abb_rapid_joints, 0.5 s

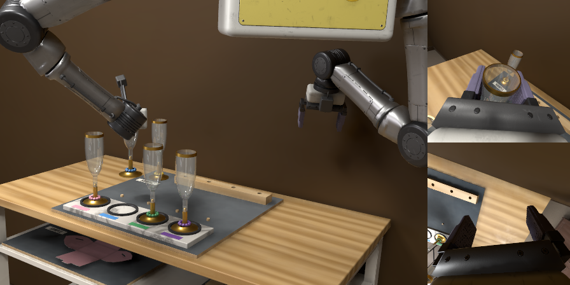R joints -2 15 -23 129 5 -105 37, 359 -166 1115, 29 0 -96, -14 -99 -5, 94. L joints 40 64 -103 111 -58 -70 131, 432 355 1110, 99 3 -12, 3 -100 1, 48. Torso joints 731. Base. Camera -977 247 1379, 97 -9 -23, -8 -100 3
T_ROB_R: MoveAbsJ [-2.5,14.6,-23.4,129.4,5.3,-105.4,37.0], vmax, fine, tool0;
T_ROB_R: g_MoveTo 94.0;
T_ROB_L: MoveAbsJ [40.4,64.5,-102.7,110.6,-58.3,-70.4,130.8], vmax, fine, tool0;
T_ROB_L: g_MoveTo 48.4;
Set_torso [730.7];
Set_base [0.0,0.0,0.0];

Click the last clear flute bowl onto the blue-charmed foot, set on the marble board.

T_ROB_R: MoveAbsJ [-2.5,14.6,-23.4,129.3,5.2,-105.3,37.0], vmax, fine, tool0;
T_ROB_L: MoveAbsJ [31.4,68.3,-109.7,110.0,-77.2,-74.3,140.0], vmax, fine, tool0;
T_ROB_L: g_MoveTo 39.5;
